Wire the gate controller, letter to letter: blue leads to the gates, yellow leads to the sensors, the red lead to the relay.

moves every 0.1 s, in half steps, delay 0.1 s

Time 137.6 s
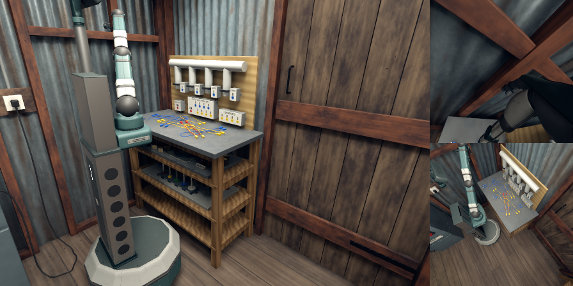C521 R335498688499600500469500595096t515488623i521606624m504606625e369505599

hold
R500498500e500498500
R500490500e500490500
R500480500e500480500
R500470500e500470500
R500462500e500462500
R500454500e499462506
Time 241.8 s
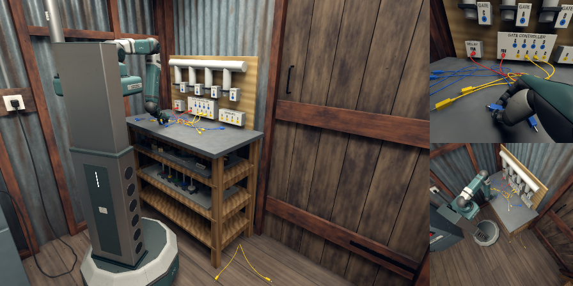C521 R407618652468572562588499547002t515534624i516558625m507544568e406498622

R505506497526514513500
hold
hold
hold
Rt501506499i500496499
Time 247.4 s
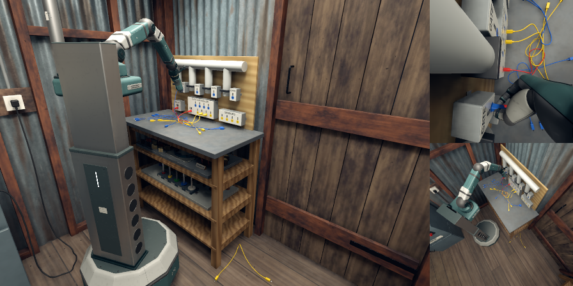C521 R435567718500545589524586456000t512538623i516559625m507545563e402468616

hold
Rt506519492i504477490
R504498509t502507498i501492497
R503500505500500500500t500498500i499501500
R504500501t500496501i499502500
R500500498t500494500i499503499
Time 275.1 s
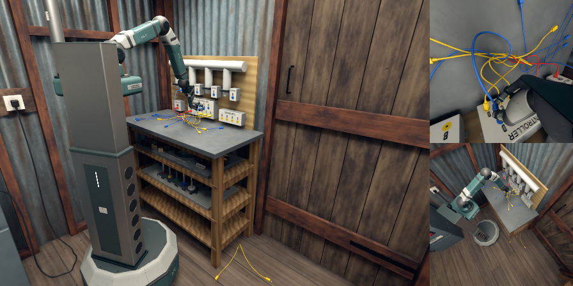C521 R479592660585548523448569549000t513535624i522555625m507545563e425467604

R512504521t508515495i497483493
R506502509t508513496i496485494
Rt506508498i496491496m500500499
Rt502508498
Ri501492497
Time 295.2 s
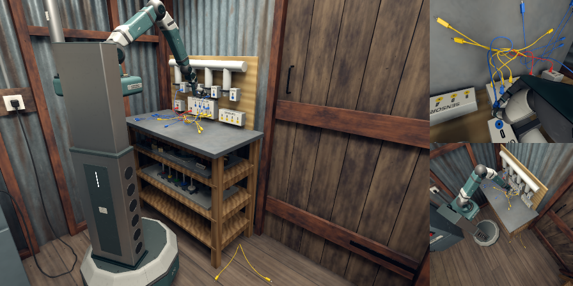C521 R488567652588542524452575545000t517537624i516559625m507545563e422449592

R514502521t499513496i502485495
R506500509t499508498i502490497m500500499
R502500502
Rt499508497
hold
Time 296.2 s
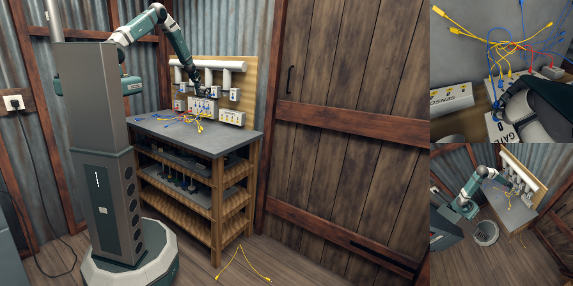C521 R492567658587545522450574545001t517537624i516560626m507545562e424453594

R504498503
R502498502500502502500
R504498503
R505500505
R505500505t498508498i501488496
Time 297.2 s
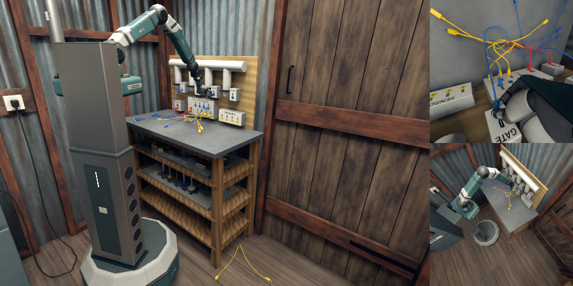C521 R494567659586548519449573545001t516536624i516559626m507545562e424454595

Rt500519492i504479491
R504500503t501528487i505470485
R507500507t500526489i503472486
R513498515t500521492i501475489
R522496523t501524490i503473487
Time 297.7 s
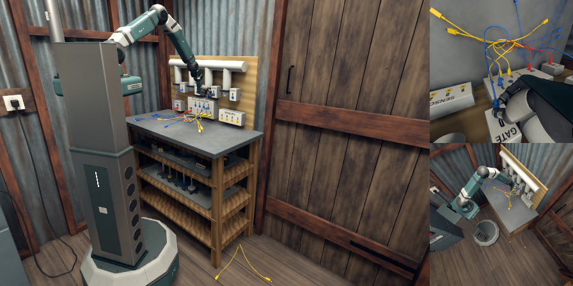C521 R494567660586548519449573545000t516538624i517559626m507545563e425455595

R520494520t502527488i505470485
R516494513t501528487i506469484
Rt501529486
hold
Rt501522491i504476490
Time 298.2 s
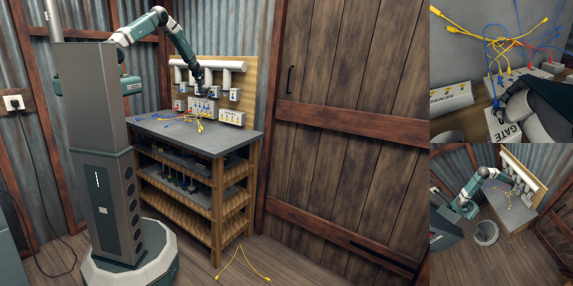C521 R496567661585549519448573545000t518538624i516559626m507545563e425456595

R509498508t500508498i501491498
R505498505500500500500t500499500i501501500
R504500503t500497500i501502500
R500500502t499495500i500504499
R491496496t498488500i499508499m500498503
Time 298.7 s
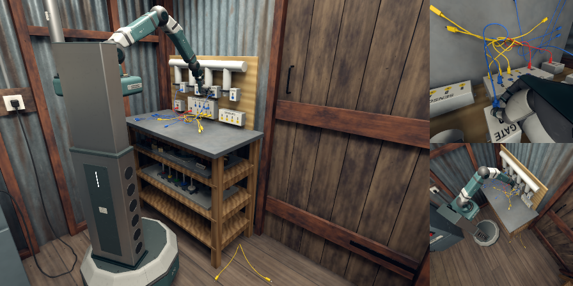C521 R496567662585549519448573545003t518536624i516562626m507545563e425455595

R479490494500498500500t498490500m500499503
R466482485502500502500i499504500m499498508
R452478474503504505500t499498500m499499507
R445474450507514507500t499500500i500499500m500500506
R441478429512526513500m500500502
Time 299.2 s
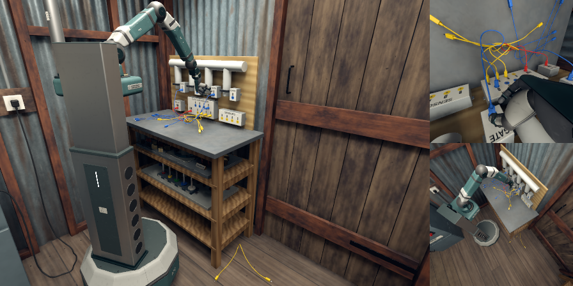C521 R488563657584550518448571547016t516525624i515570625m506542571e420447591

R446484414517538518500m500501502
R457490412520548520500
R472494429522554523500
R487496452523556525500
R501496476525558526500m500500501
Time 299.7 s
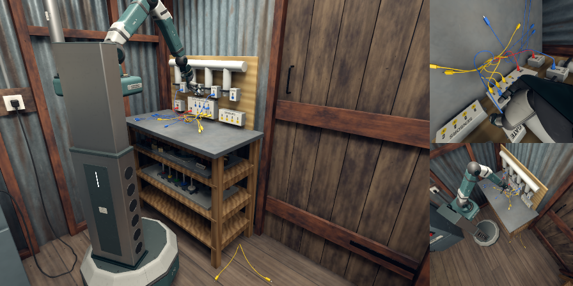C521 R476560636577564495462552576016t515525624i515569625m506543574e415436582

R508496489527560526500
R513496497529560526500
R513496495529560526500
R513498495529560526500
R511498494529560526500
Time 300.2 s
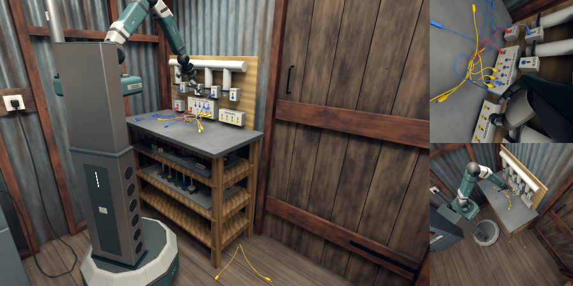C521 R477559633551583478501525597016t515525624i515569625m506543574e416436580

R512498492532560525500
R514496491532560525500
R512496490532560525500
R512498490532560525500
R513502488534560523500
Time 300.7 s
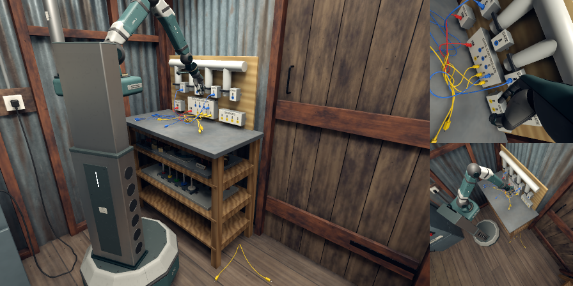C521 R479559631519597485550504586016t515525624i515569625m506543574e418436577

R513506488532558523500
R509524484529552520500
R507550477525546517500
R504582470520538512500
R503606466514530509500
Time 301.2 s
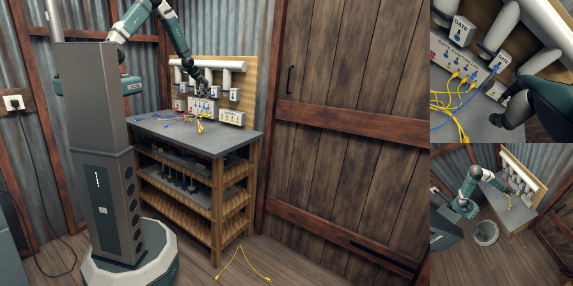C521 R481567628497600507585498553016t515525624i515569625m506543574e425441578

R499620463511524506500
R498624461511522506500
R497618463509520506500
R499606467507518504500
R499578475506514501500
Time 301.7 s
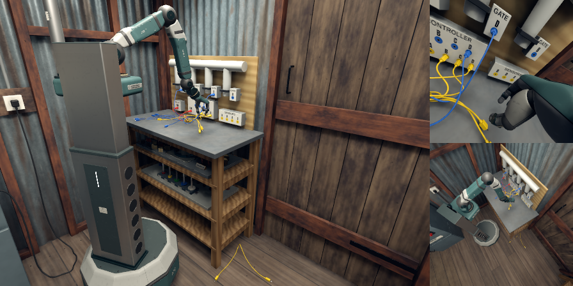C521 R480598619493598518594500534016t515525624i515569625m506543574e441464584

R499550484504508501500
R500522490502504500500
hold
R502500498
hold
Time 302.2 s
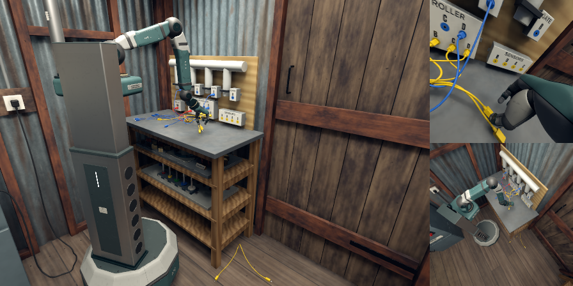C521 R480607616494598521596500529016t515525624i515569625m506543574e444470585

R500502502
R497508505496494499500
R496516511492488498500
R494528517491484496500
R494536517491484496500
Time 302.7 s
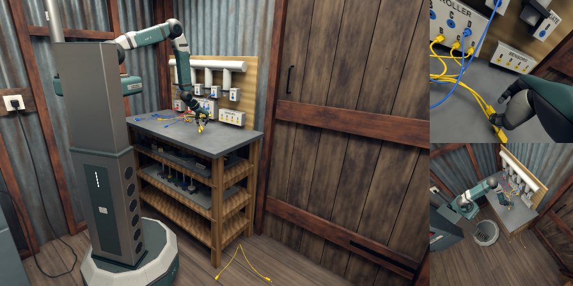C521 R479611618494598516593500536016t515525624i515569625m506543574e444473587

R496530511495488497500
R497518505496494499500
R498510502
R500502500500500500500
hold
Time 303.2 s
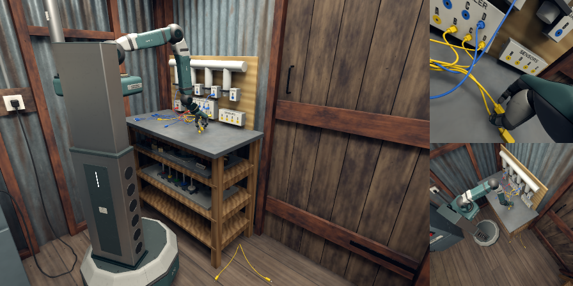C521 R479615619494599513591500541016t515525624i515569625m506543574e445477589

hold
R500500500
hold
Rt500504500i500495500
hold
Rt500504500i500495500
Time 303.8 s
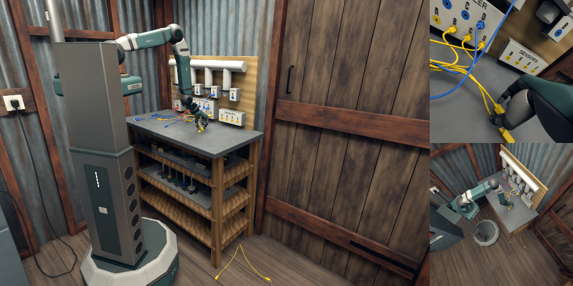C521 R479615619494599513591500541012t516527624i515566625m506543574e445477589

Rt500504500i500495500
Ri500495500
Rt499503500i500495500
Rt500503500i501495500
Rt500504500i501494500
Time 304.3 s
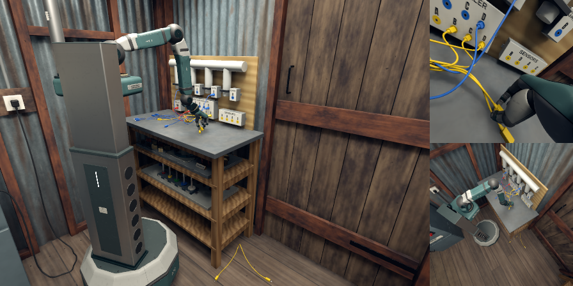C521 R479615619494599513591500541004t515532624i516559626m506543574e445477589

Rt500503500i501496499m500500499
Rt500505499i501494498m500500497
R502500500496494497500t500506498i501494498
R509500498489486494500m500500497
R515500495480470488500m500500497
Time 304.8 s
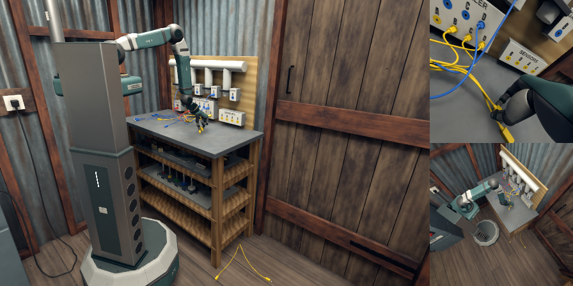C521 R479615619495599511590500544003t515533625i516557626m506543572e445477589

R522500492468450477500
R526502491462438468500
R526502491462436464500
R520502492468444465500
R514502493477460473500
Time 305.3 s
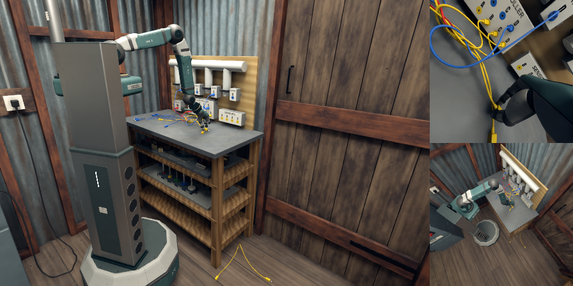C521 R486615616522597485560499580002t516533624i516557626m506543569e445478588

R507502495487478483500
hold
R500500498498498498500
R500500500
R500500500500500500500
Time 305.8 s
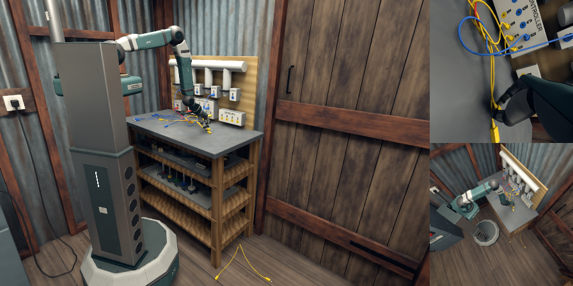C521 R488616616534592481547500588002t516533624i516557626m506543569e446479588

Rt500510498i501489497m500500499
Rt501516495i503483494m500500498
Rt501521493i504479491m500500497
Ri503478491m500500497
Ri504479491m500500497
hold
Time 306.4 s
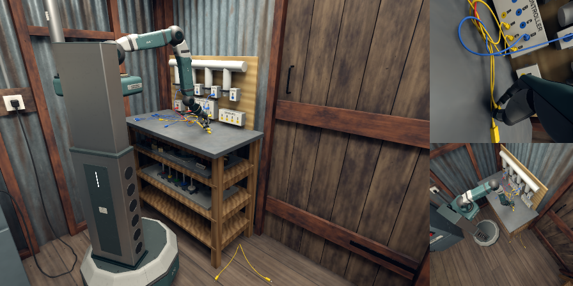C521 R488616616534592481547500588001t516534624i518556626m506544566e446479588

R500494500m500501498
R500484500498498500500
R500466502495494497500
R499444504493488496500
R504420509489484496500
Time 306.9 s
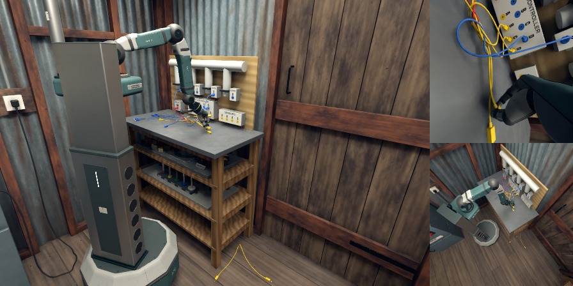C521 R488610616536591481544502590001t516534625i516556626m506545564e443472588

R509398516487480493500
R512388523484476491500
R513390527480470490500
R511406527476464489500
R510432522470458486500
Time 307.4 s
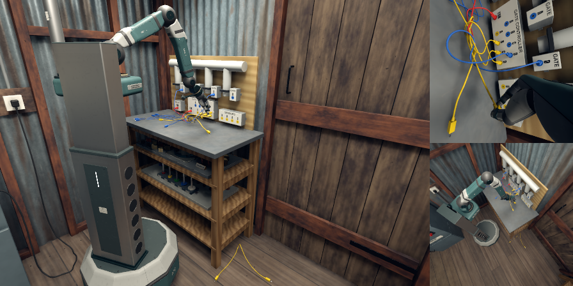C521 R491583621548585477524513596001t516534625i516556626m506545563e433451583

R507462518467450481500
R505488513464444478500
R504500511462442478500
R502504509462440478500
R503504507462440476500
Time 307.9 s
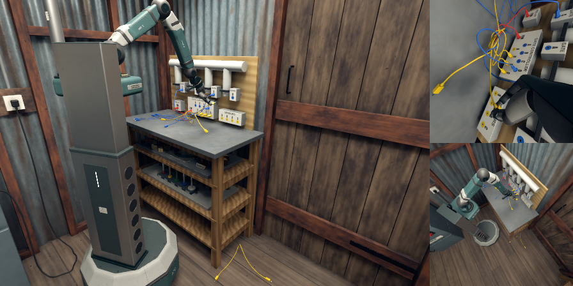C521 R493576625573566482483543589001t516534625i516556626m506545563e430449584

R503508507462440476500
R506522509466446479500
R511544517471454484500
R516570524478462487500
R517598528484470489500
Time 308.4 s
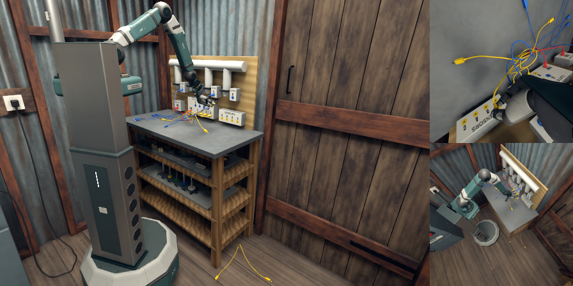C521 R496582629587549504458571557001t516534625i516556626m506545563e433458589

R520604533489478492500
R523592535493486494500
R525570536496490497500
R525542536
R522520531498498500500
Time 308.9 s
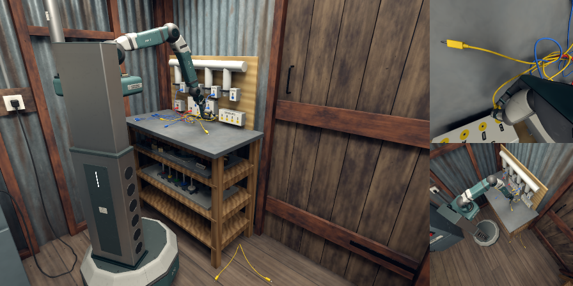C521 R502605638588545514454577544001t516534625i516556626m506545563e440479596

R516508522500498500500
R510504512
hold
hold
hold
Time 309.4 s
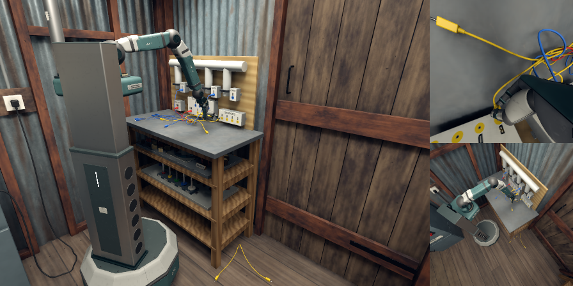C521 R505607642588545515454578543001t516534625i516556626m506545563e440482597

hold
R500498500499502504500
R500498502498506510500
R502496502494514519500
R504496503492520527500
R504496503490522529500
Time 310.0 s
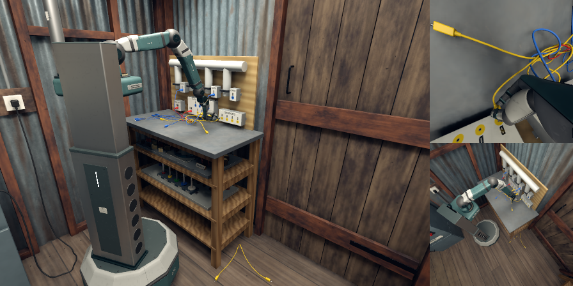C521 R505606642584553507449574544001t516534625i516556626m506545563e440482597

R501496504490522527500
R501498504492516521500
R502500502493510513500
R500500500496506507500
hold
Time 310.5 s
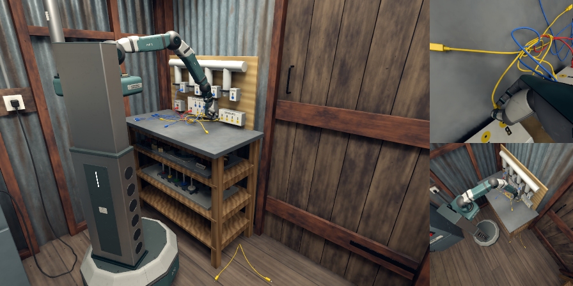C521 R505607642573568491443567547001t516534625i516556626m506545563e440485597

hold
hold
R504500503500504502500
R507500506499508504500
R505500505499506504500
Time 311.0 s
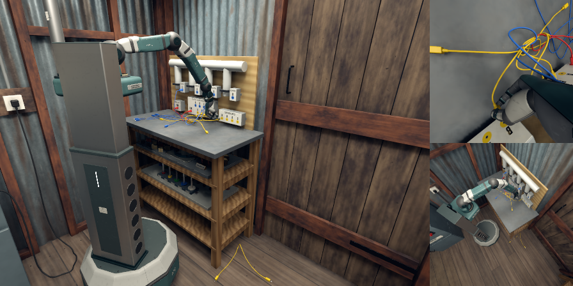C521 R506606643571569488443566549001t516534625i516556626m506545563e441486597

R502500502
R502500502
R505500505
R509500508
R510498510
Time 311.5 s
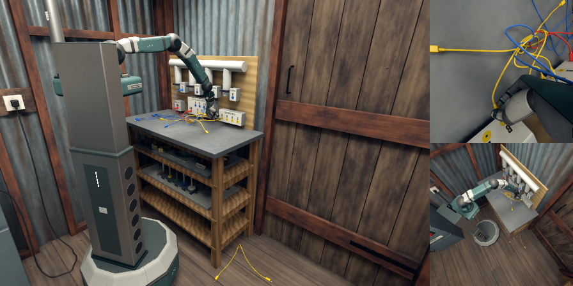C521 R507607644570570487443566549001t516534625i516556626m506545563e441488598

hold
hold
R504500503
hold
hold
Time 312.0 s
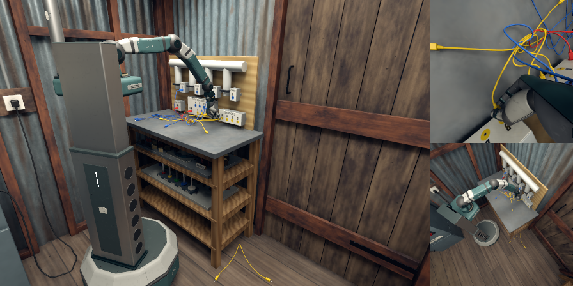C521 R507607645570570487443566549001t517534625i516556626m506545563e441489598

hold
hold
hold
hold
hold
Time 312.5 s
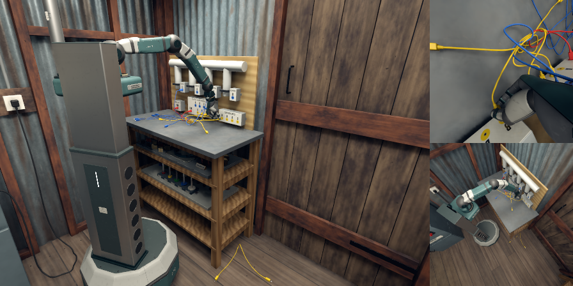C521 R507607645570570487443566549001t517534625i516556626m506545563e441489598

hold
hold
R505498503t501524491i505476489
R509496508t502530486i506470484
R519494516t502531486i506469484
R528492524
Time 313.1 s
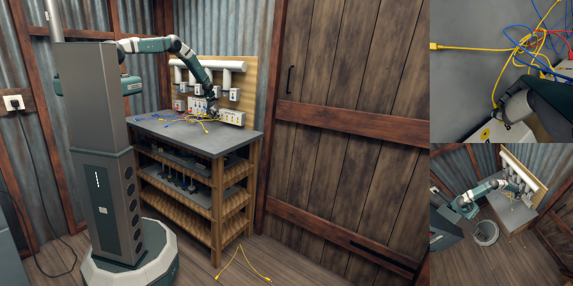C521 R508606645570570487443566549001t517535624i516556626m506545563e441490598

R525494519m500500499
Rt498530486i506468483
Rt498529487
R511494508
hold
hold
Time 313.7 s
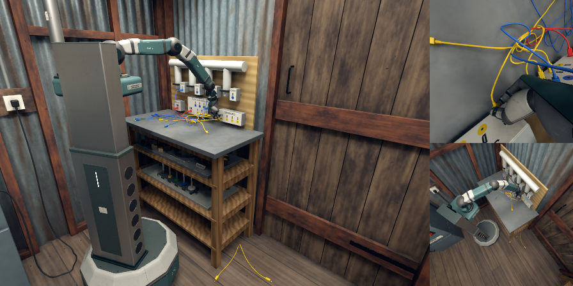C521 R510606647570571487443566549000t520536624i516557626m506545563e441492598

R507496506500500498500t497522491i504475488
R505498505500500500500t499508498i501491497
R504500503t500499500i499501500
R500498502t500497500i499503500
R495492503t500496500i500505500
R485484503500498500500t497489500i499512499m500499505
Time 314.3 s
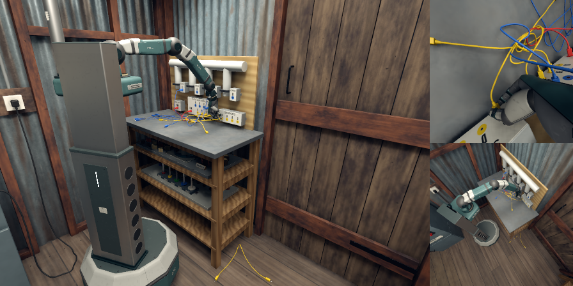C521 R509605648570571487442566549005t520532624i516560626m507545563e441491598

R470466498t496492500i499510499m500499504
R460444494502502500500t496496500i499505499m500499508
R459422481504510501500
R460404465506516501500i500499500m500501504
R463392450507524504500t499500500m500500502
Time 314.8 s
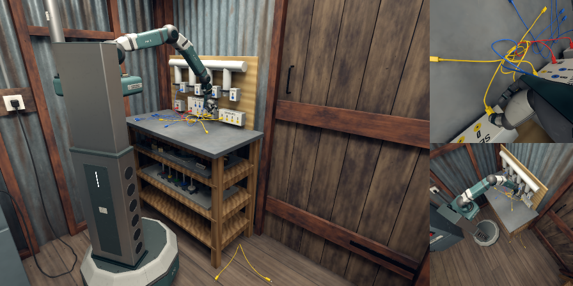C521 R500589644569571485445564553016t516525625i515569625m507543571e436471596

R467384440507532504500m500500502
R471388441509536504500m500500502
R475398444511540504500
R483422454515546505500
R493450464519554506500
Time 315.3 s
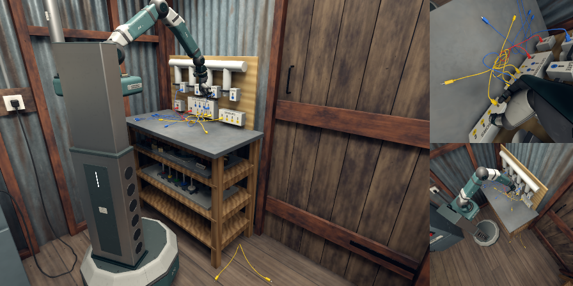C521 R492563629559575472465556575016t515525625i515569625m507543573e426445583

R501474474521562506500
R506490481525566507500
R508498483527568508500
R508498483529568508500
R508498483531568508500
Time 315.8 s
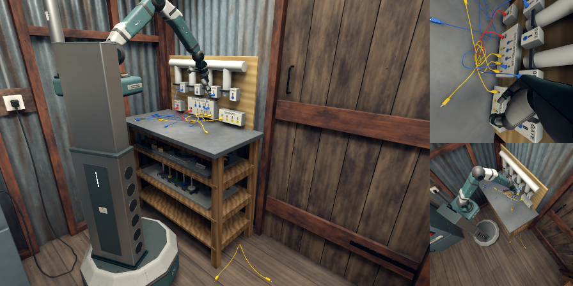C521 R492560624536586463508537593016t515525625i515569625m507543573e425441579

R506498483533568509500
R506498481533566509500
R506498479535566509500
R505498476535566509500
R505502476535564509500
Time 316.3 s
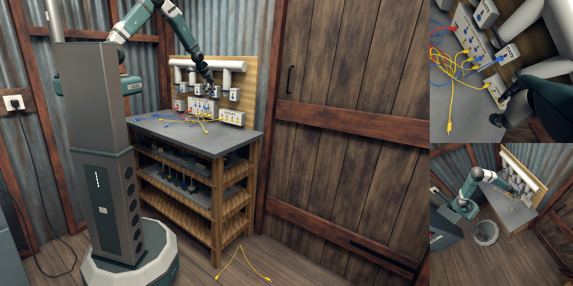C521 R493559619506598480565511575016t515525625i515569625m507543573e425438573

R501520474533558509500
R500544471529550508500
R497576467524540505500
R493604462518530504500
R490622459512524502500
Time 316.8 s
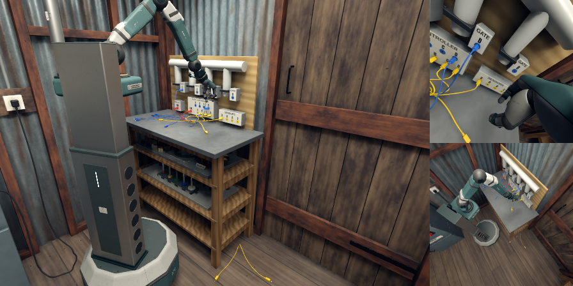C521 R492574612496600504590502543016t515525625i515569625m507543574e432444573

R488628457512522502500
R488624459510520502500
R489608463508518500500
R493582472506514499500
R496552481504508501500
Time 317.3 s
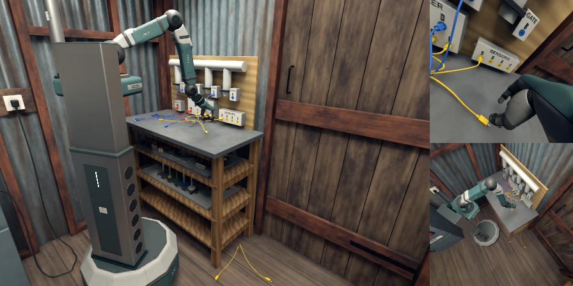C521 R489604603496599513596500527016t515525625i515569625m507543574e447466576

R498524489502504500500
hold
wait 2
R500500500
R500502500
R497512505
